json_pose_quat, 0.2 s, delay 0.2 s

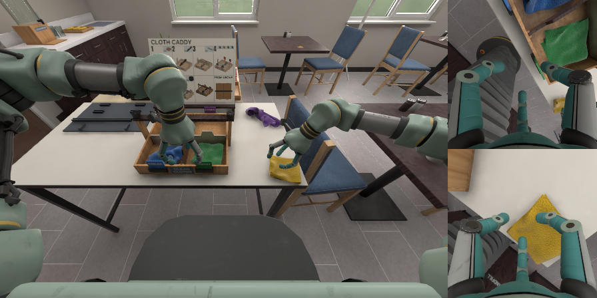R 483 -215 58, 2 41 -91, -3 -91 -41, 52, tips 0 -34 146, 30 17 146, -29 17 147. L 408 121 164, 0 0 -100, 100 1 0, 70, tips 0 43 146, 37 -21 146, -37 -21 147. Base. Head 0 48. Camera 105 -1 536, 67 0 -75, 0 -100 0
{"right": {"position": [0.483, -0.215, 0.058], "rotation": [0.210, -0.978, 0.016, -0.004], "gripper": 0.052, "thumb": [0.000, -0.034, 0.146], "index": [0.030, 0.017, 0.146], "middle": [-0.029, 0.017, 0.147]}, "left": {"position": [0.408, 0.121, 0.164], "rotation": [0.001, -0.705, -0.709, 0.001], "gripper": 0.070, "thumb": [0.000, 0.043, 0.146], "index": [0.037, -0.021, 0.146], "middle": [-0.037, -0.021, 0.147]}, "base": [0.000, 0.000, 0.000], "head": [0.000, 0.837]}

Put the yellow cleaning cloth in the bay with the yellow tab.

{"right": {"position": [0.479, -0.249, 0.068], "rotation": [0.222, -0.975, 0.016, -0.004], "gripper": 0.061, "thumb": [0.000, -0.039, 0.146], "index": [0.033, 0.019, 0.146], "middle": [-0.033, 0.019, 0.147]}}
